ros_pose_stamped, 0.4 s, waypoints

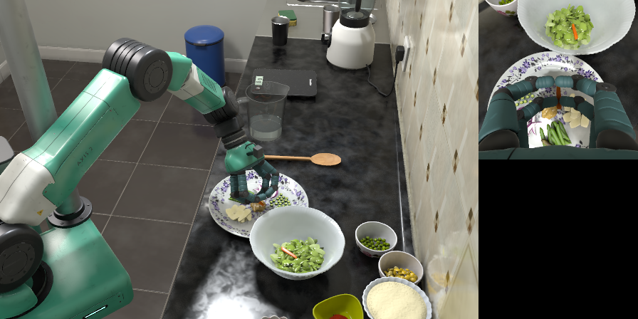R 40 569 60, 61 5 -79, 7 -100 0, 0, tips 18 -12 129, 18 4 128, -18 9 131, -18 -9 130. Camera 766 1 925, -64 44 -62, 58 82 -1
pose: {position: {x: 0.0399, y: 0.5688, z: 0.0599}, orientation: {x: -0.945, y: -0.034, z: -0.325, w: 0.014}}
gripper: {position: 0.0000}
thumb: {thumb_x: 0.0184, thumb_y: -0.0124, thumb_z: 0.1289}
index: {index_x: 0.0184, index_y: 0.0036, index_z: 0.1282}
middle: {middle_x: -0.0184, middle_y: 0.0092, middle_z: 0.1305}
ring: {ring_x: -0.0184, ring_y: -0.0086, ring_z: 0.1303}

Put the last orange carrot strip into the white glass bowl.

pose: {position: {x: 0.0541, y: 0.5653, z: 0.0785}, orientation: {x: -0.945, y: -0.038, z: -0.325, w: 0.016}}
thumb: {thumb_x: 0.0184, thumb_y: -0.0123, thumb_z: 0.1289}
index: {index_x: 0.0184, index_y: 0.0033, index_z: 0.1280}
middle: {middle_x: -0.0184, middle_y: 0.0044, middle_z: 0.1281}
ring: {ring_x: -0.0184, ring_y: -0.0037, ring_z: 0.1277}
